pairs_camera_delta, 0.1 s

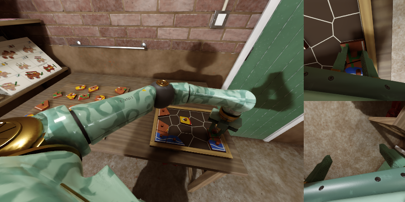R 469 258 143, 0 74 67, -48 -59 65, 110. L 315 152 506, 1 74 67, 82 38 -43, 31. Base. Head 37 42. Camera 1287, 0 -74 -67

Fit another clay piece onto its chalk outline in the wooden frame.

R: position x=+0 y=+0 z=+0 | L: position x=+0 y=-10 z=-9 | base forward=+0 left=+0 turn_left=+0.0
